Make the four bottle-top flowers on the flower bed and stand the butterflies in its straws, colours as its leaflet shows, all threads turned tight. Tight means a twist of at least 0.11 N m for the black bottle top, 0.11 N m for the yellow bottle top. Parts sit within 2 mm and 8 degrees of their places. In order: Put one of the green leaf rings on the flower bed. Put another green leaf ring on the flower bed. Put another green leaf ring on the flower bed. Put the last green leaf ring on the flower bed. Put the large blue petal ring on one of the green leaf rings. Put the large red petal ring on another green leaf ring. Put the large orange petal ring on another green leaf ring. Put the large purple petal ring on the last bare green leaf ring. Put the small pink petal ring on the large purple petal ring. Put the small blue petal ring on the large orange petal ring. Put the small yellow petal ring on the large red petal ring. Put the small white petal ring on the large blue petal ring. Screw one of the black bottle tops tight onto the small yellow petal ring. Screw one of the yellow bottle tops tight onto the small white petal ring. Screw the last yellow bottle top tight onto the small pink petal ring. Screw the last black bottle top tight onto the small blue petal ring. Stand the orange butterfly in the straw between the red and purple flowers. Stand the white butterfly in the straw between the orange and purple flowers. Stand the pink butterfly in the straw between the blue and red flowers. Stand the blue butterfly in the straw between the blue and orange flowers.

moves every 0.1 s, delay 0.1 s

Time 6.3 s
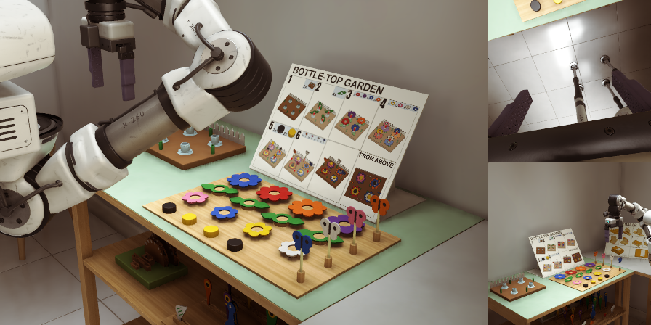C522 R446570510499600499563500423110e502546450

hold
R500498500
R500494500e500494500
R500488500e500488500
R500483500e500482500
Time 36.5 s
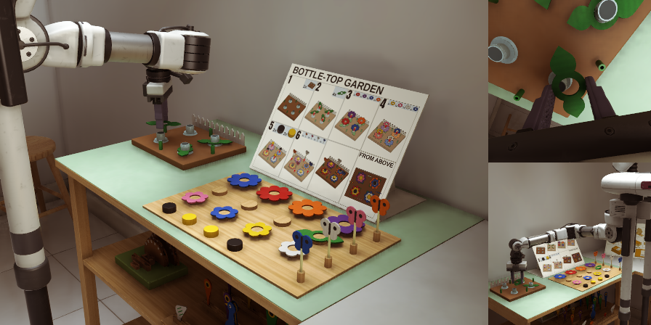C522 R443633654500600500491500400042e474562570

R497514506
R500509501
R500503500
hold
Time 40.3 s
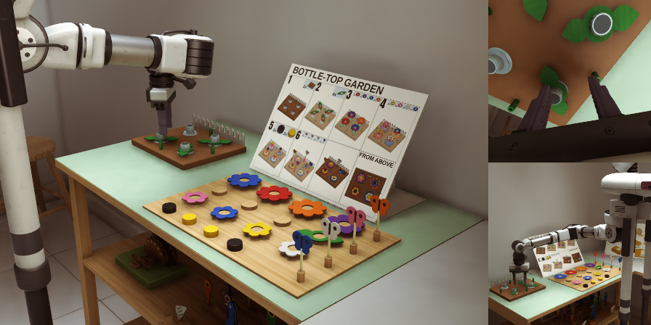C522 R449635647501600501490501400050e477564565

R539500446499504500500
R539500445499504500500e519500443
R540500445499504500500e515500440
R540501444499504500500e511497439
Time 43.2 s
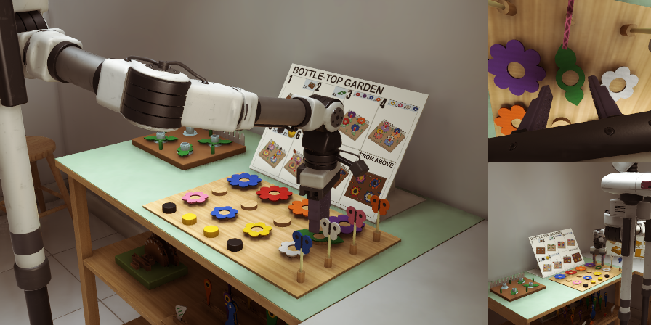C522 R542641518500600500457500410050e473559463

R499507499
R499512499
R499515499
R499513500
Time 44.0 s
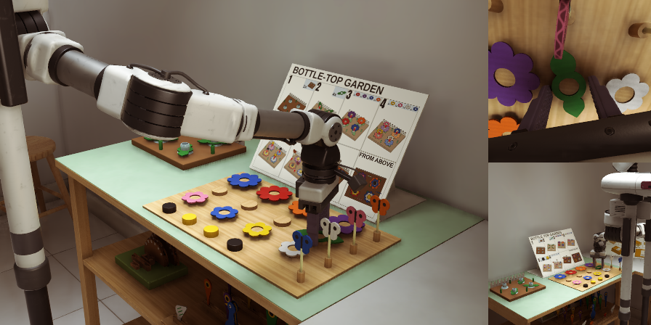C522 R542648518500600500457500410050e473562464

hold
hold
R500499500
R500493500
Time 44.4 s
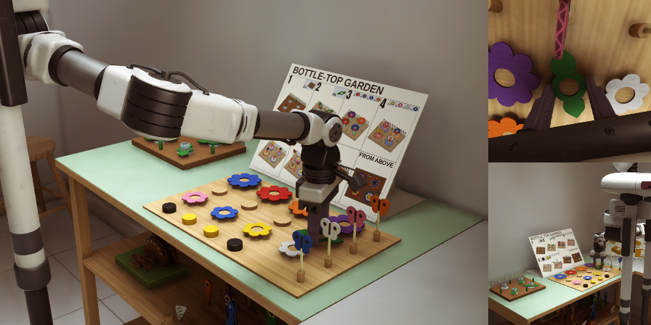C522 R542648518500600500457500410042e473562464

R498486502
R494482510500502500500
R489483522500505500500
R482489537500508500500
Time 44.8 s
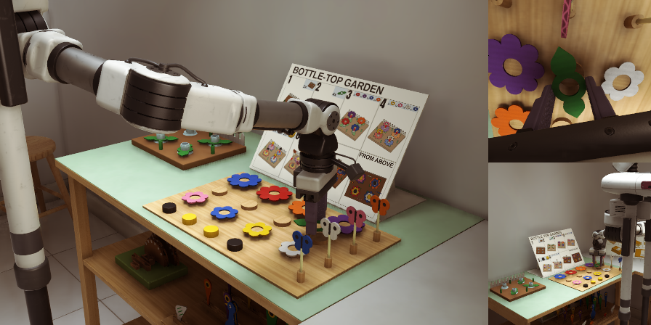C522 R540642521501600500455500411042e473560463

R477494548501511500500
R474497554501512500500e511504517
R472497557501512500500e513506522
R471497558500512501500e515505527
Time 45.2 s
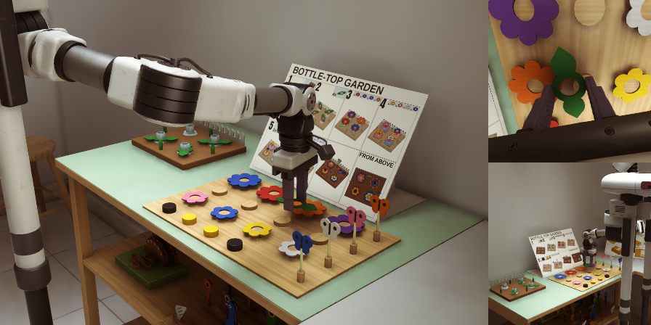C522 R530639541501600500441501419042e477559469

R471497557500512501500e515506530
R471498557501512500500e515506533
R472497558501512500500e514505535
R472497558501513500500
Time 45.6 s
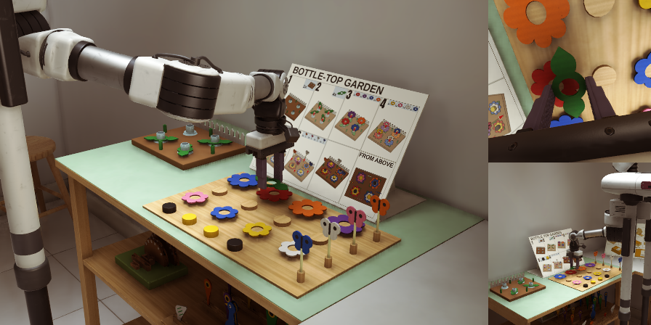C522 R517638566500600500428500431042e484561482

R472497557501513500500
R471497557501512500500
R471497557501512500500
R471497557500512500500
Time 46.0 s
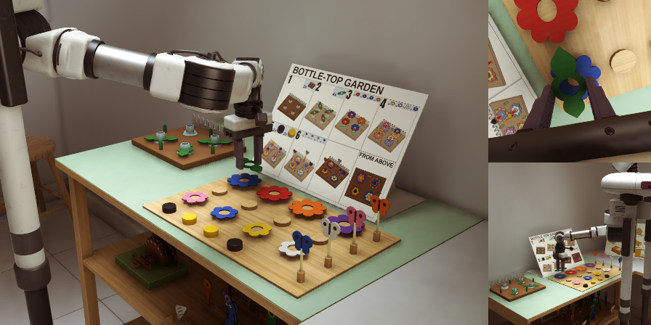C522 R504636591500600500416500446042e489563500

R472497557500512500500
R472496558501513499500e499505553
R471496558501513499500e495505553
R471497557501512500500e491505555
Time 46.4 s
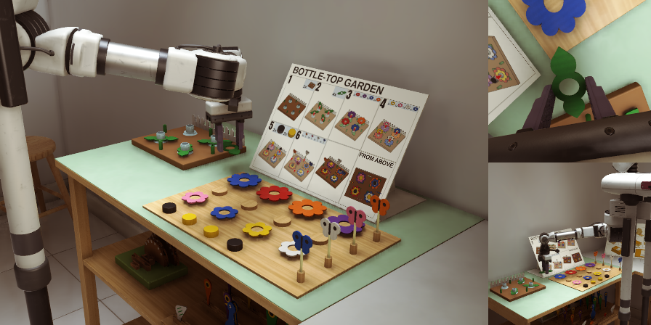C522 R492635616500600500407500463042e490564523

R471496557501512500500
R471496557501512500500
R472496557501512500500
R472496557501512500500
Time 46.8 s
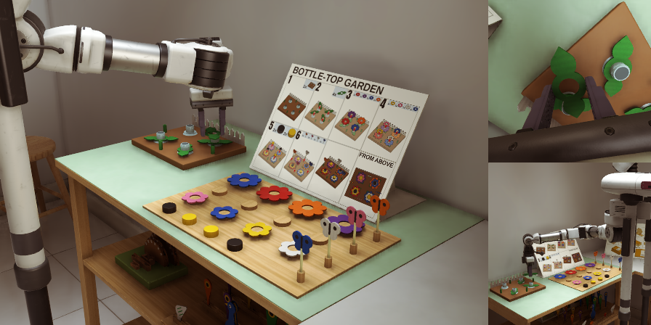C522 R479634640500600499402499481042e485565548

R472496557501512499500
R472496556501512499500
R473497553502511500500
R479504543502509500500
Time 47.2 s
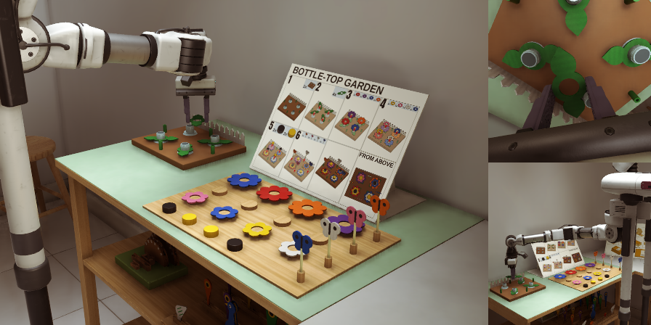C522 R467632664500600499400500499042e471564572

R486511530501507499500
R493515516
R499514506
R502508501
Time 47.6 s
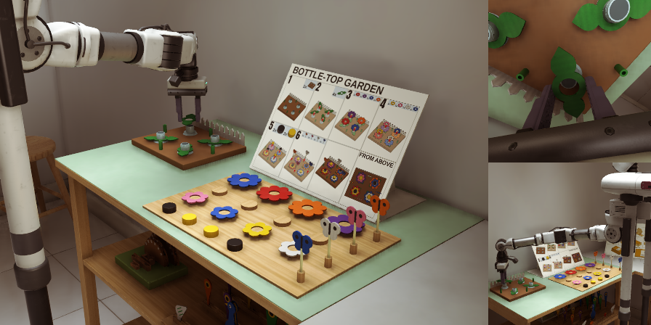C522 R461637675500600500400500508042e458564586

hold
R500500500
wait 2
R500502501
R500505501
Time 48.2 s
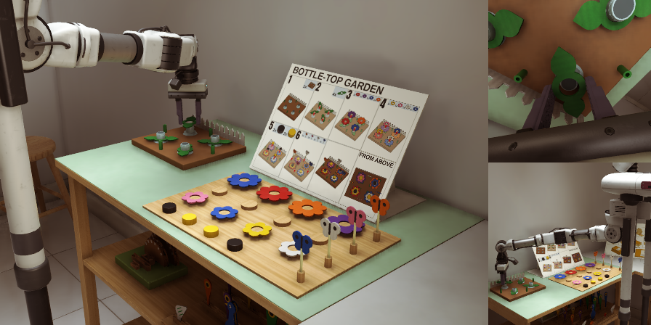C522 R461639676500600500400500507042e457565586

R500506501
R500505500
R500503500
R500503500
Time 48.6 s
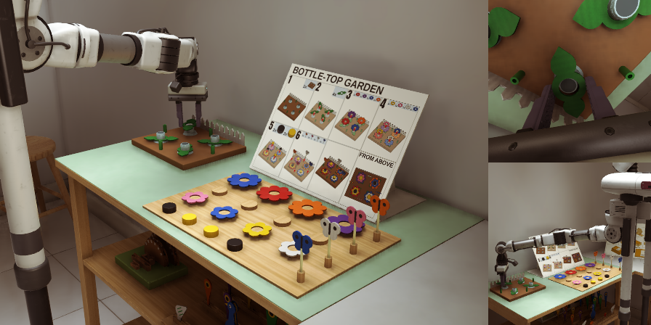C522 R461641676500600500400500507042e456566587

R500504500
R500505500
R500505500
R500504500
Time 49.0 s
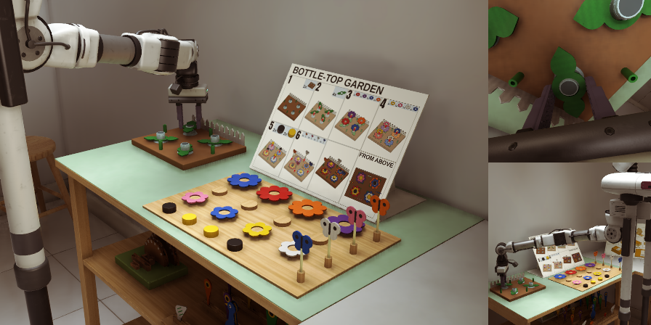C522 R462643676500600500400500507042e455567587

R500504500
R500505500
R500505500
R500504500
